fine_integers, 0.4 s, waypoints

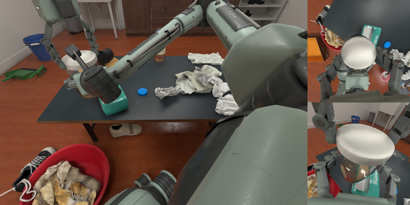R 572 -182 158, 90 -15 -41, -17 -99 0, 96. L 564 -181 228, 0 0 -100, 10 -100 0, 98. Camera 125 -58 427, 49 -51 -71, -72 -70 0
57158,-18238,15764,25532,-2122,16490,9568,56439,-18119,22808,31337,1493,-28,9768

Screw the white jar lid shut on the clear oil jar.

57126,-18204,15828,25530,-2110,16531,8643,56441,-18135,22792,31338,1493,-19,11518
